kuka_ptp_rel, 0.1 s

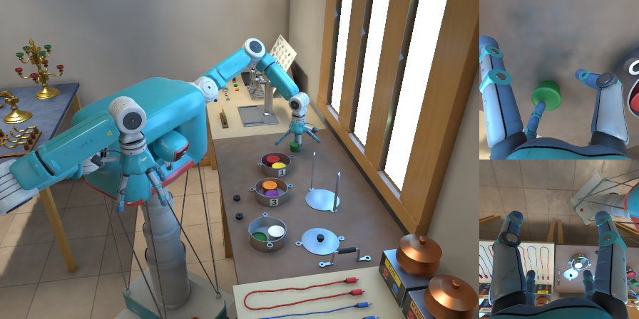R joints 91 86 -49 123 123 -107 -23, 315 -299 1161, 0 0 -100, 0 100 0, 126, tips 0 -73 123, 72 0 123, 0 72 123, -72 0 123. L joints 37 106 -75 101 -80 48 -52, 293 617 831, 1 3 -100, 58 -82 -2, 69, tips 0 41 123, 96 0 109, 0 -42 124, -96 0 108. Torso joints 437. Base. Camera 978 -812 1761, -49 69 -54, 83 56 -3

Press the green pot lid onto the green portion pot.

R: PTP_REL {A1 0.04, A2 -0.20, A3 -0.07, A4 -0.11, A5 -0.08, A6 -0.04, A7 0.07}
L: PTP_REL {A1 -0.94, A2 1.29, A3 -0.55, A4 1.20, A5 -2.06, A6 -3.29, A7 1.38}
L: GRIP(69.4)
L: SET_middle({middle_x 0.0, middle_y 0.5, middle_z -1.1})
